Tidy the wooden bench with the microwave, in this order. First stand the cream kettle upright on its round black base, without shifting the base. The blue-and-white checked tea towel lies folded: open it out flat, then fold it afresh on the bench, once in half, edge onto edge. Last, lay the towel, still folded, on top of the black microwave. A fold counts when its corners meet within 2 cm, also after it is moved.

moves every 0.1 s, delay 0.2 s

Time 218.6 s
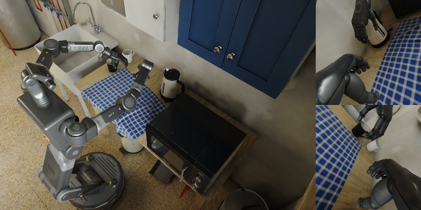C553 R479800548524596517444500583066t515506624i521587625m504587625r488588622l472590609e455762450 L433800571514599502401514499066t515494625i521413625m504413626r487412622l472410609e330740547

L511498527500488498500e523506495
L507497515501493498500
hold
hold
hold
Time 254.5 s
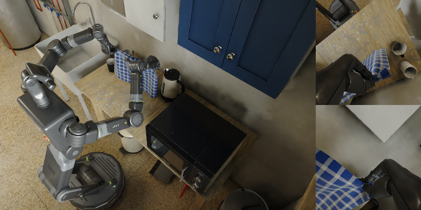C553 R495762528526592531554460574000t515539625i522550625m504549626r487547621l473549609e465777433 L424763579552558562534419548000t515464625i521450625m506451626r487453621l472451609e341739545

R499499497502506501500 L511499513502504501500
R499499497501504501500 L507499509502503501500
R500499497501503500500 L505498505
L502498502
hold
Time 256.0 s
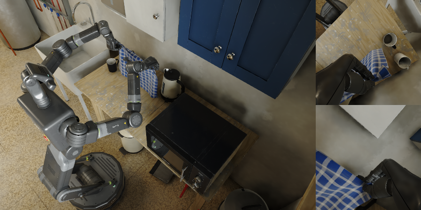C553 R495763527529591531562458566000t515539625i522550625m504549626r487547621l473549609e464778433 L431763587556557560539418542000t515464625i521450625m506451626r487453621l472451609e348737543

hold
hold
hold
hold
hold
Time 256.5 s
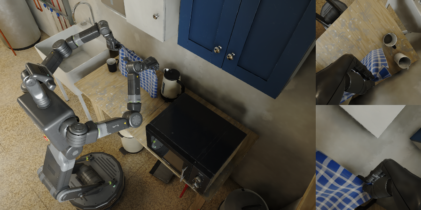C553 R495763527529591531562458566000t515539625i522550625m504549626r487547621l473549609e464778433 L431763587556557560539418542000t515464625i521450625m506451626r487453621l472451609e348737543

R499499499 L499499498
R499500499500501500500 L498500498
R498502498501503500500 L498502498
R497505498501506499500 L498505498
R496508497501507499500 L497507498499501501500
R495509495501508499500 L494509496
R492510492501508498500 L491510493499500501500e490505503
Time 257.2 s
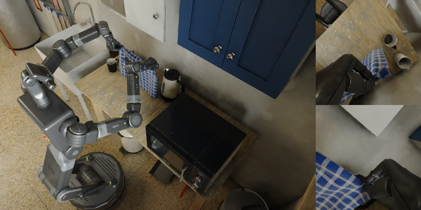C553 R494764526531590530565457563000t515539625i522550625m504549626r487547621l473549609e463779434 L430764586556557560539418542000t515464625i521450625m506451626r487453621l472451609e347738543

R488511487502506498500 L487511487499500501500e484505505
R484512483502504498500 L484511483499500501500
R482511479502504497500 L482511480498500501500
R480514479501503497500 L481513479498500502500
R481513479501503498500 L481512479498500502500
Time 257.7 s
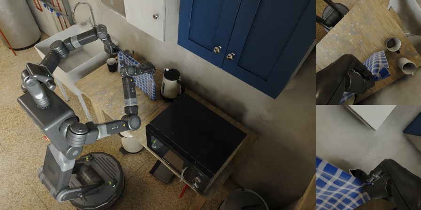C553 R489770521537588529570453554000t515539625i522550625m504549626r487547621l473549609e461788430 L425770581555560558541420543000t515464625i521450625m506451626r487453621l472451609e339742546

R481515478501502498500 L481513479
R480517478502502498500e497518481 L481516479498500502500
R480520478502501497500 L480519478498500502500
R480524477502499497500 L480523478497500502500
R480528477502498497500 L480527478497500502500
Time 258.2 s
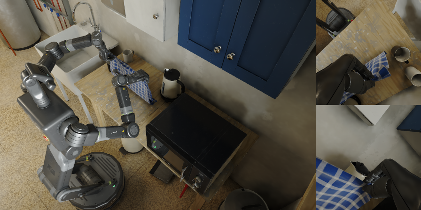C553 R480777512542586530570449550000t515539625i522550625m504549626r487547621l473549609e459796423 L416777572554563557543422545000t515464625i521450625m506451626r487453621l472451609e330746548

R480529477503498497500 L481528478497500503500
R480530478503498497500 L481529478497500503500
R480530478502498497500e492518466 L481528479497500503500
R480529478502498497500e492515466 L480528479498500503500
R480529477503498497500e491514465 L480529478498500503500
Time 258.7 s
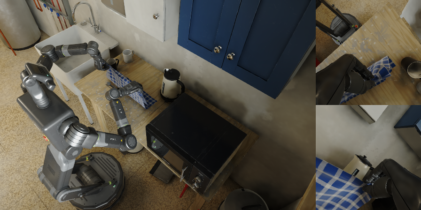C553 R470791501546582535566442549000t515538625i522550625m504549626r487547621l473549609e455807408 L406792561551567554546426549000t515464625i521450625m506451626r487453621l472451609e321752548

R480530478503498497500e489513465 L480529478497500502500e485508498
R481530478502498497500 L481528478497500502500
R481529478502498497500 L481528479497500503500
R480530478503498497500 L481529479497500503500
R480530478503498497500 L481528478497500503500
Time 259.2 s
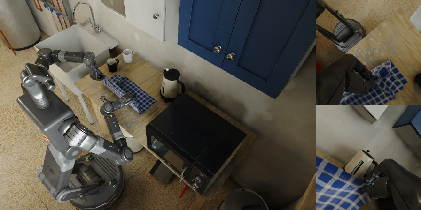C553 R459808489549577540560436548000t515538625i522549625m504549626r487547621l473549609e448815387 L395808549548572550549431552000t515464625i521450625m506451626r487453621l472451609e312759547

R480530477502498497500e489502469 L480528478497500503500
R481529478502498497500e491500471 L481528479497500502500
R482528479502498497500e491500474 L482527480497500502500
R483525481502498498500e490500478 L483524482497500502500
R485522483e492499482 L485521484498500503500
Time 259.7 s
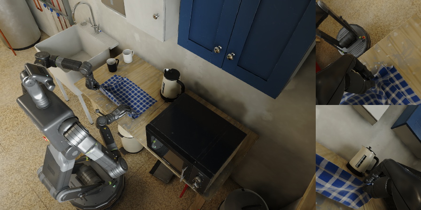C553 R449823478552572546554431548000t515538625i522549625m504549626r487547621l473549609e442816371 L385824539544577547552436556000t515464625i521450625m506451626r487453621l472451609e306764545

R487520485500499500500 L487518485498500502500
R488518486500499500500 L488517486498500502500
R488517486500498500500 L488516487498500502500
R488516487 L488516487498501502500
R490515488500499500500 L489514488498500502500
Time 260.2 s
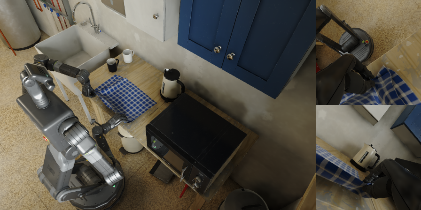C553 R442833471552571548552429548000t515538625i522549625m504549626r487547621l473549609e439816365 L378833532541580544554439558000t515464625i521450625m506451626r487453621l472451609e303767544

R493511491 L492511491
R495507494 L495507494499500501500
R498503497 L498503497
hold
hold
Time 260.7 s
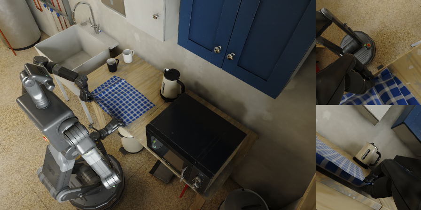C553 R437840466551571549551429549000t515538625i522549625m504549626r487547621l473549609e436816360 L373840526539582542556442559000t515464625i521450625m506451626r487453621l472451609e301770543

hold
hold
R501500500
R502500501 L502500501
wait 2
R500500500
hold
